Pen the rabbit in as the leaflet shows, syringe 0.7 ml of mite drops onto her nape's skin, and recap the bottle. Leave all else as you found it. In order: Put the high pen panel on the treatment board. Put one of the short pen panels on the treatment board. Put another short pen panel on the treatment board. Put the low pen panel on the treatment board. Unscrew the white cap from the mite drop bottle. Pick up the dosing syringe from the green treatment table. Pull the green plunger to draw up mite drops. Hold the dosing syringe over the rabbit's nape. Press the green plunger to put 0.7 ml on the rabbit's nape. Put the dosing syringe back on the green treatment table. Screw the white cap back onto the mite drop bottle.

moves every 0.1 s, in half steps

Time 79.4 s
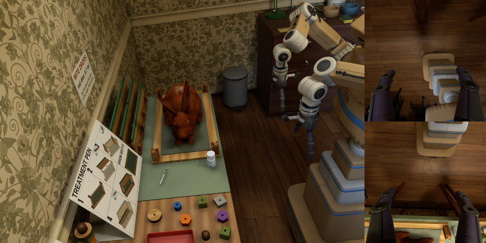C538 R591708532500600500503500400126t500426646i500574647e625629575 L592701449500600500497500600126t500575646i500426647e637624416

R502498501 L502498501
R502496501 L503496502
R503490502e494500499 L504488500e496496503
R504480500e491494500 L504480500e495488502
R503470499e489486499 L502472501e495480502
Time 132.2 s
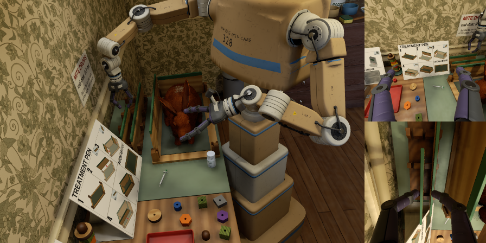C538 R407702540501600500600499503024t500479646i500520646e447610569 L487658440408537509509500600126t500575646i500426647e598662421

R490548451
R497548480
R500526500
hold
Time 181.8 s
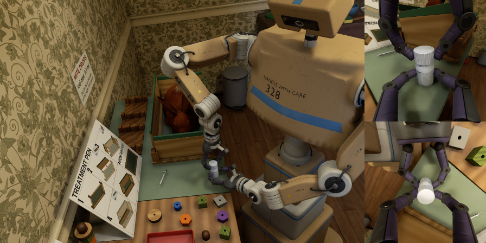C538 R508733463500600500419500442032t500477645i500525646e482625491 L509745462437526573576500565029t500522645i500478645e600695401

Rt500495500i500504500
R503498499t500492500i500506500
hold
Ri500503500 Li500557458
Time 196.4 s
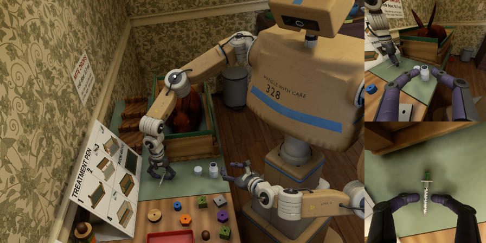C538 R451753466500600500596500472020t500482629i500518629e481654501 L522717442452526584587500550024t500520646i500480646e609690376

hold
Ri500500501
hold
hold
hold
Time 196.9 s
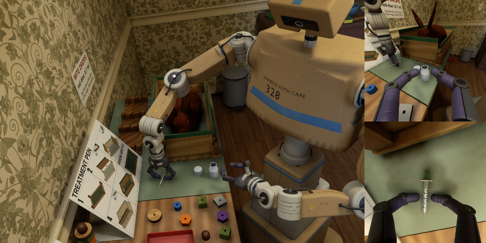C538 R451753466500600500596500472020t500481630i500518631e481653501 L522717442452526584587500550024t500520646i500480646e609690376

Rt500505500i500495500
hold
Ri500495500
Rt500503500i500495500
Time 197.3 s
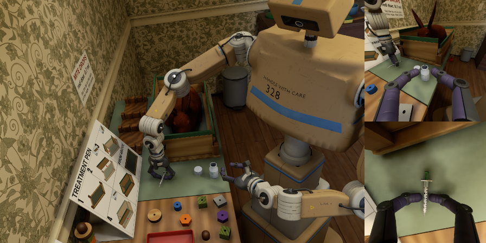C538 R451753466500600500596500472011t500486630i500513631e481653501 L522717442452526584587500550024t500520646i500480646e609690376

Rt500503500i500495500
Rt500503500i500495500
Rt500504500i500495500
Rt500504500i500495500
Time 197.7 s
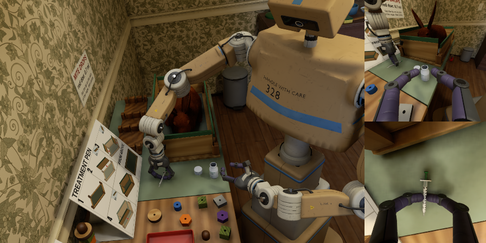C538 R451752466500600500596500472003t500490630i500509631e481653501 L522717442452526584587500550024t500520646i500480646e609690376

R503498502t500500499i500498498
Rt500501497i500495496
hold
Rt500503499i500495498
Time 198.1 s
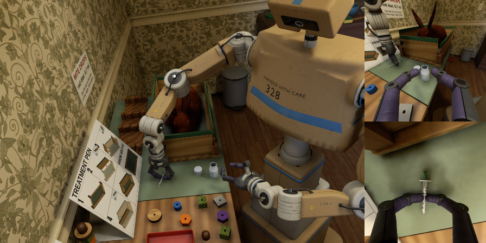C538 R451753466500600500596500472002t500489629i500507630e481653501 L521717442452526584587500550024t500520646i500480646e609690376

hold
hold
R504498500
hold
hold
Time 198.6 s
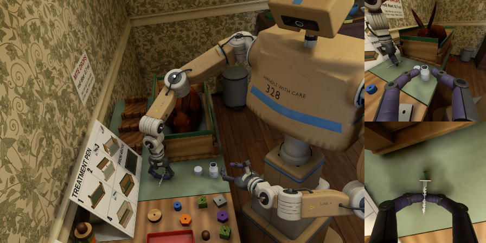C538 R451753466500600500596500472001t500489630i500507630e481653501 L522717442452526584587500550024t500520646i500480646e609690376

hold
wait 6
R504490500
R504484497
R499486486
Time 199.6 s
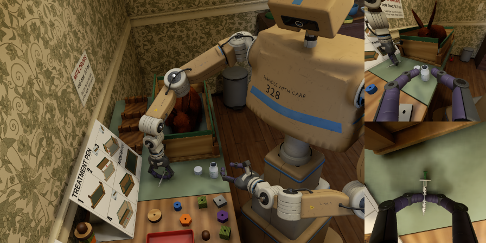C538 R451752465500600500596500472001t500490630i500507631e481653501 L521717442452526584587500550024t500520646i500480646e609690376

R496492475
R497500476
R501506487
R502504497
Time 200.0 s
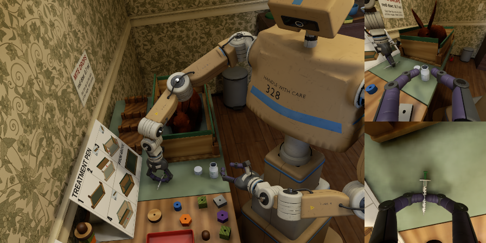C538 R450752461500600500596500472001t500490630i500507631e484654494 L522717441452526584587500550024t500520646i500480646e609690376

hold
hold
hold
hold
Ri500496498
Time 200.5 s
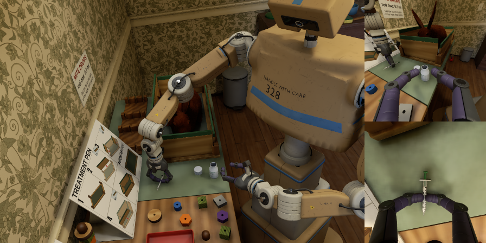C538 R450752461500600500596500472001t500490630i500507631e485654493 L522717442452526584587500550024t500520646i500480646e609690376

R505494503t500501499i500499499
R505484503t500499500i500501500
R506476506t500497500i500503500
R511478522501500498500t500494500i500505500
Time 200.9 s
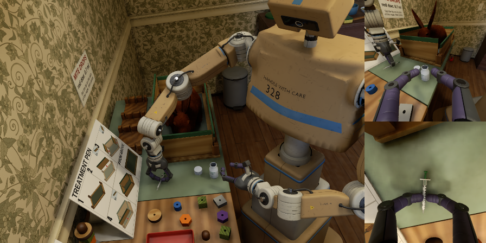C538 R450750461500600500596500472005t500488630i500509631e483653495 L521717442452526584587500550024t500520646i500480646e609690376

R516486537t500493500i500510500
R514492533
R508496514500500500500
hold
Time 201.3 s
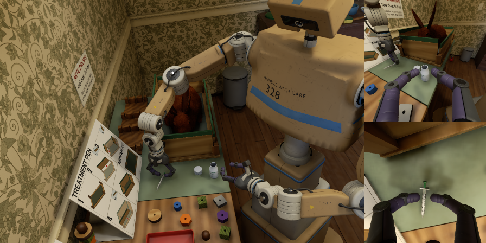C538 R452749466500600500596500472019t500482630i500518631e480651503 L522717442452526584587500550024t500520646i500480646e610690376

hold
hold
hold
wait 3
R502500501500502500500
